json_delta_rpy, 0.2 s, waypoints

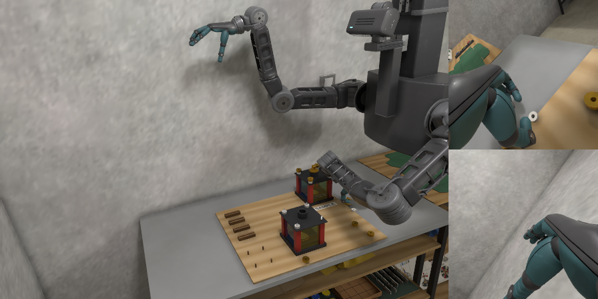R 666 -286 709, 59 -6 -80, 80 -7 59, 96, tips 15 -12 123, 21 106 124, 4 106 125, -13 107 122. L 174 -47 46, 0 0 -100, 94 -34 0, 18, tips 17 -24 107, 17 -70 107, 7 -44 75, -10 -40 67. Base. Camera 970 881 830, -25 -88 -39, -94 31 -10

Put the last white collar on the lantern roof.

{"left": {"position": {"x": 1.0, "y": -0.2, "z": -6.5}, "rotation": {"roll": 0.0, "pitch": 0.0, "yaw": 0.1}, "thumb": {"thumb_x": 0.0, "thumb_y": 0.5, "thumb_z": 0.3}, "index": {"index_x": -0.1, "index_y": -0.1, "index_z": 0.0}, "middle": {"middle_x": 0.0, "middle_y": 0.0, "middle_z": 0.3}, "ring": {"ring_x": 0.0, "ring_y": 0.0, "ring_z": 0.3}}, "base": {"forward": 0.1, "left": 0.0, "turn_left": 0.0}}
